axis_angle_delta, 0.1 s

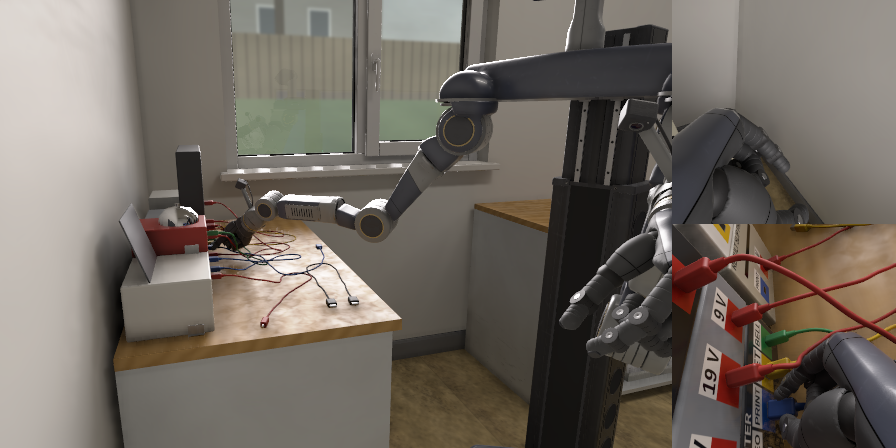R 410 -827 805, 78 -37 -51, -57 -77 -31, 0, tips 4 41 120, 17 64 126, 6 45 62, -10 43 56, -22 42 51. L 525 265 996, 56 -47 -68, -65 -76 -1, 18, tips 15 -24 124, 15 -71 125, 6 -43 74, -10 -40 66, -21 -39 60. Base. Camera 915 419 1175, -59 -77 -23, -79 61 0

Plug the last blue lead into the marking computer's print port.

right position: 0.9 0.0 0.1; rotation: -0.21 -0.34 0.92 1.0; thumb: 1.5 3.1 -1.6; index: 0.7 -4.2 -2.3; middle: 0.0 0.0 0.0; ring: 0.0 0.0 0.0; little: 0.0 0.0 0.0
left position: 0.1 0.0 -0.1; gripper: 1.9; thumb: 0.0 0.0 0.0; index: 0.0 0.0 0.0; middle: 0.0 0.0 0.0; ring: 0.0 0.0 -0.1; little: 0.0 0.0 0.0
base: 0.0 0.0 0.0
